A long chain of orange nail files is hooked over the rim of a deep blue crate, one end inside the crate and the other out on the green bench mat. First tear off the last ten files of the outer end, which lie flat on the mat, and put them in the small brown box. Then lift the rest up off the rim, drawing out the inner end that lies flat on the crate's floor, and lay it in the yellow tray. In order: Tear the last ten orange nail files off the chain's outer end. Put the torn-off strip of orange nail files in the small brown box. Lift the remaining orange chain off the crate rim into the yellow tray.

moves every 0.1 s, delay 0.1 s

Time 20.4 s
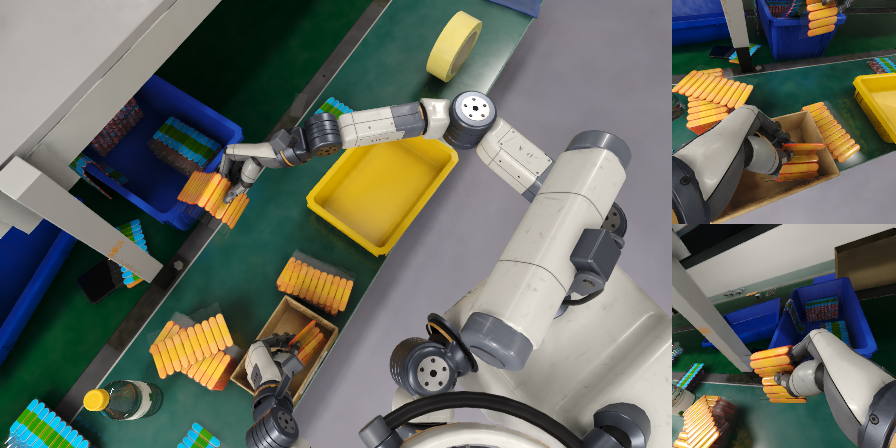C570 R445697336451558435420500560000t515540624i522551626m504554625r488543620l473549609e555677365 L475728273545578543584480449000t515460623i522448625m504447624r487452621l473450609e523695194

L501510500
hold
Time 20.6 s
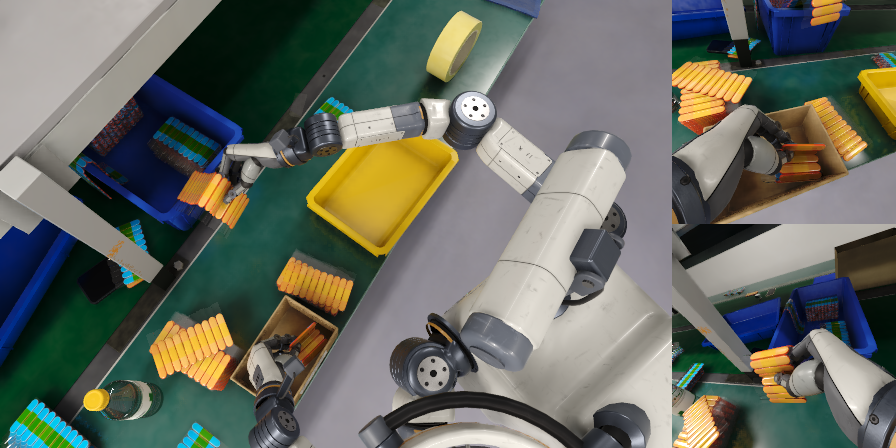C570 R445697336451558435420500560000t515540624i522551626m504554625r488543620l473549609e555677365 L475733273545578543584481449000t515460623i523448625m503448624r487452621l473450609e524695194

hold
L500500500
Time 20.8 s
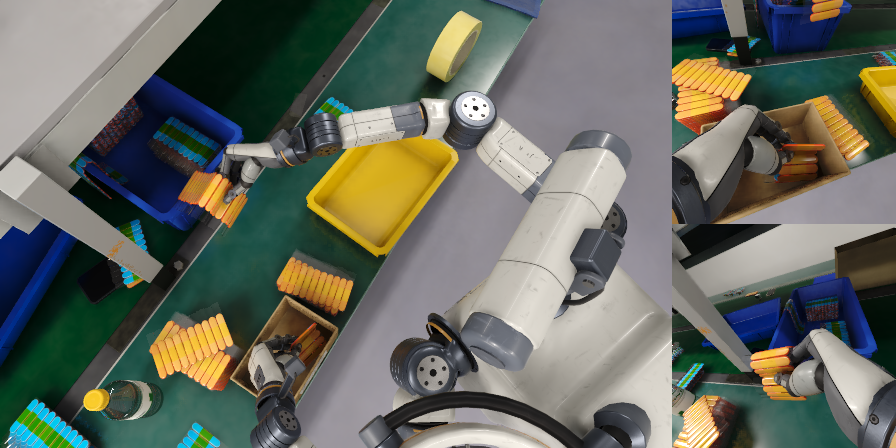C570 R445697336451558435420500560000t515540624i521551626m504554625r488543620l473549609e555677365 L475734273544578543584481449000t515460623i523448625m503448624r487452621l473450609e524695193

hold
hold
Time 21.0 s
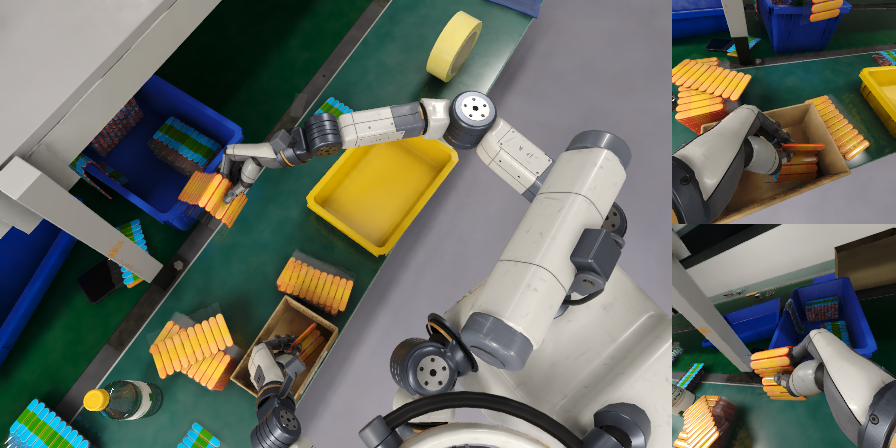C570 R445697336451558435420500560000t515540624i521551626m504554625r488543620l473549609e555677365 L475734273544578543584481449000t515460623i523448625m503448624r487452621l473450609e524695193

hold
Lt501488496i498510496m501504498
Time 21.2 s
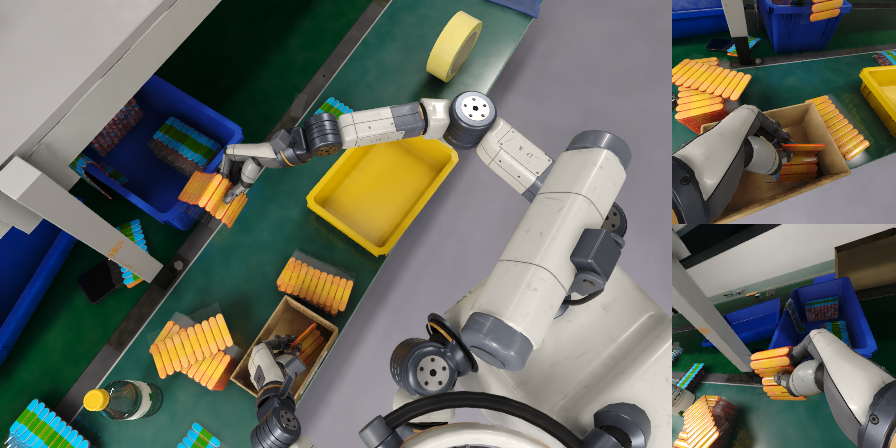C570 R445697336451558435420500560000t515540624i521551626m504554625r488543620l473549609e555677365 L475734273544578543584481449000t515460623i523448625m503448624r487452621l473450609e524695193

Lt500499500i500501500m500501500
Lt500502500i500498500m500498500r500498500l500498500
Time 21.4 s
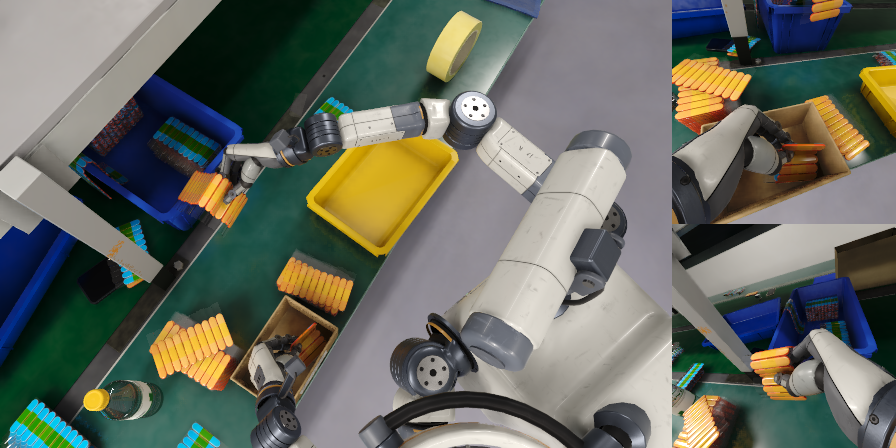C570 R445697336451558435420500560000t515540624i521551626m504554625r488543620l473549609e555677365 L475734273544578543584481449000t515461623i523448625m503447624r487452621l473450609e524695193

Lt500504500i501495500m499496500r500496500l500495500
Lt500505500i500492500m500493500r499489500l500489500
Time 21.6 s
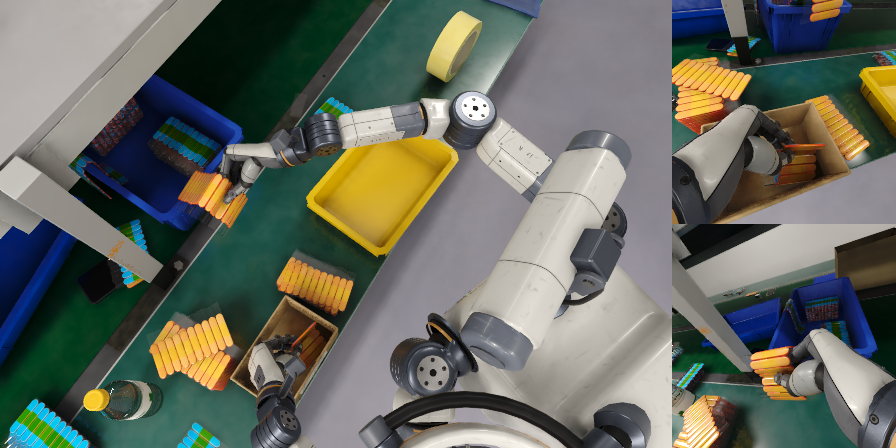C570 R445697336451558435420500560000t515540624i521551626m504554625r488543620l473549609e555677365 L475734273544578543584481449001t515463624i523446625m503446625r487451621l473449609e524695193

Lt500506501i499493500r501492500l500491500
Lt500503501m501496501r500492500
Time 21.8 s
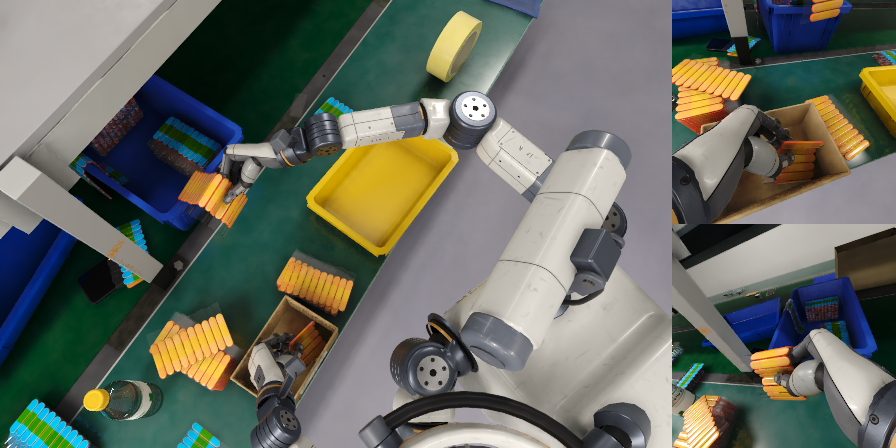C570 R445697336451558435420500560000t515540624i521551626m504554625r488543620l473549609e555677365 L475734273544578543584481449009t515465624i523442625m503442624r487445621l473443609e524695194

Lr501495500l500496500
Li499500500l500497500
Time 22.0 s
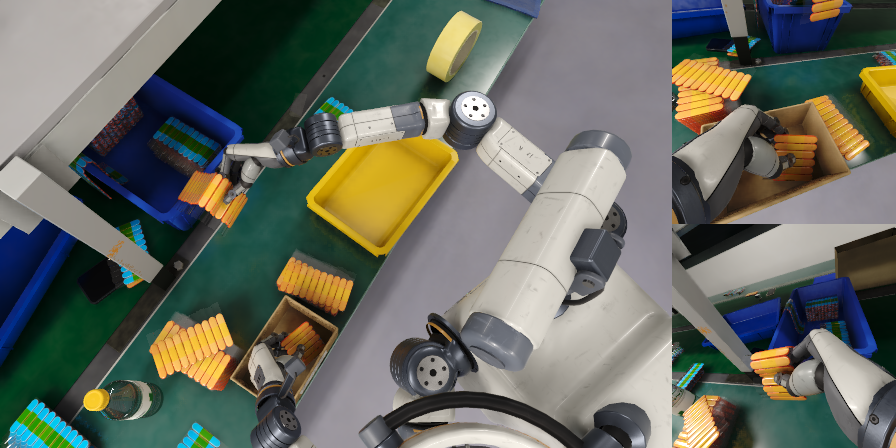C570 R445697336451558435420500560000t515540624i521551626m504554625r488543620l473549609e555677365 L475734273544578543584481449013t515468624i522439625m503440625r487441621l473439609e524695194

Rt505527487i498479490m501492496 Lr500498500
hold
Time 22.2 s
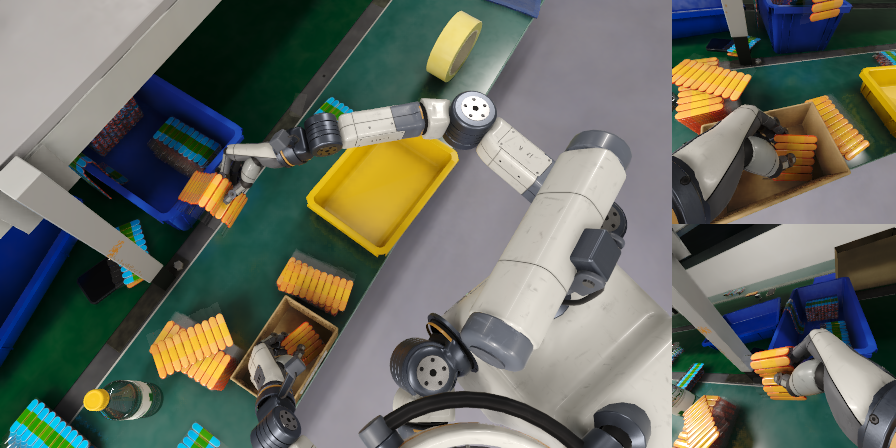C570 R445697336451558435420500560000t515540624i521551626m504554625r488543620l473549609e555677365 L475734273544578543584481449013t515468625i521439625m504439625r488439621l473437609e524695193

hold
L499497499
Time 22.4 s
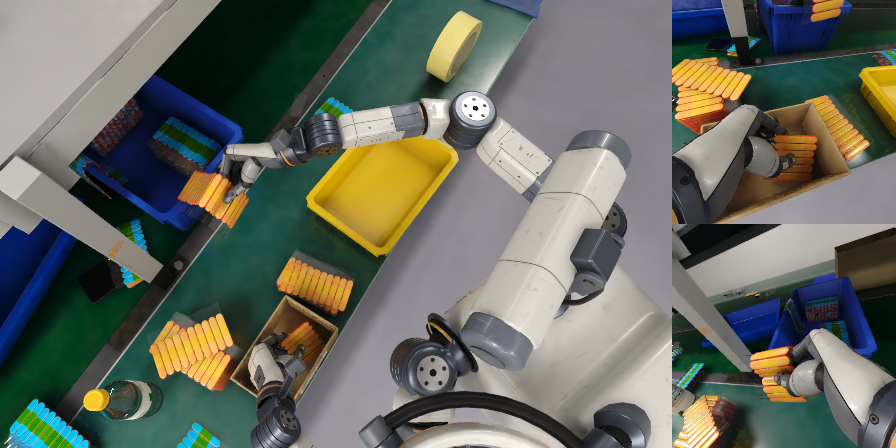C570 R445697336451558435420500560000t515540624i522551626m504554625r488543620l473549609e555677365 L475734273544578543584481449013t515468625i521439625m504439625r488439621l473437609e524695193

L499492497
L497484495
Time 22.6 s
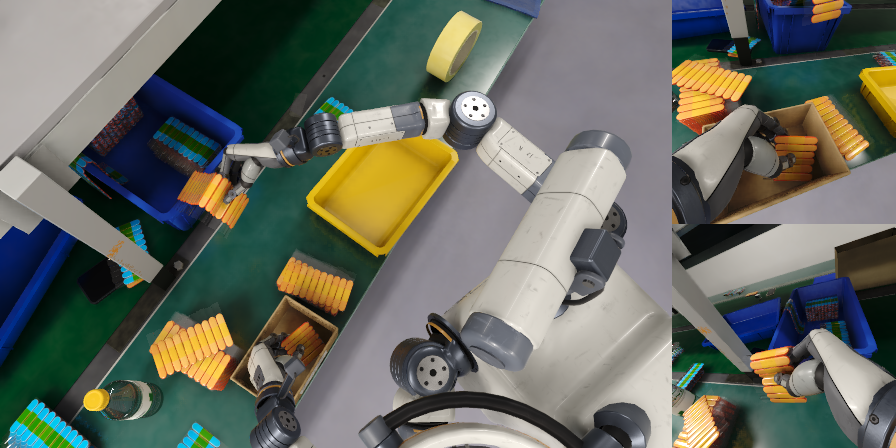C570 R445697336451558435420500560000t515540624i522551626m504554625r488543620l473549609e555677365 L475733272544579543584481449013t515468625i521439625m504439625r487439621l473437609e524695193

L496477493
L494470492
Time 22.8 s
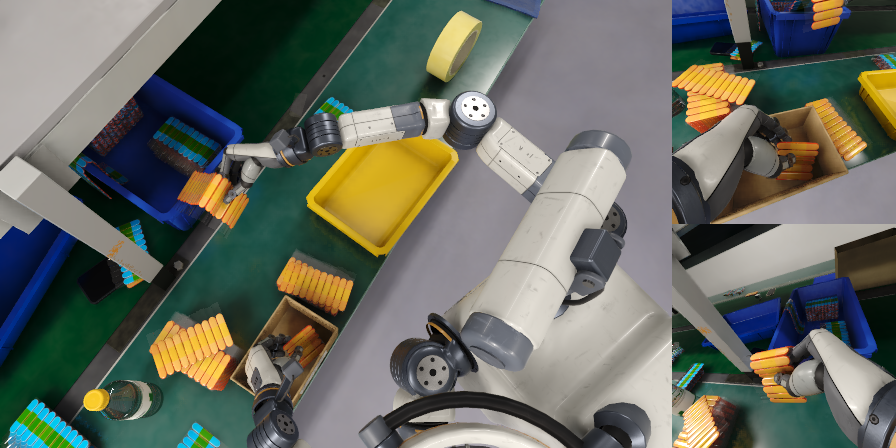C570 R445697336451558435420500560000t515540624i522551626m504554625r488543620l473549609e555677365 L474729271544579543584481449013t515468625i521439625m504439625r487439621l473437609e524694193

L493463490
L494468491e493497500
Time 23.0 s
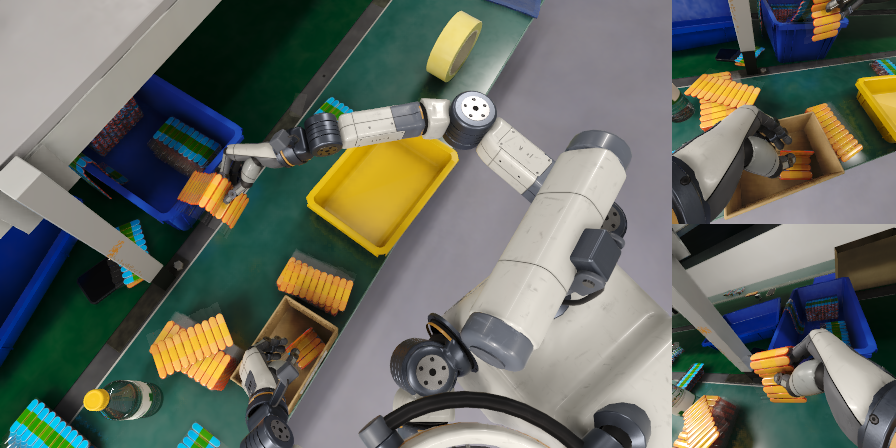C570 R445697336451558435420500560000t515540624i522551626m504554625r488543620l473549609e555677365 L473722269544579543584481449013t515468625i521439625m504439625r487439621l473437609e523692193

L497484496
hold
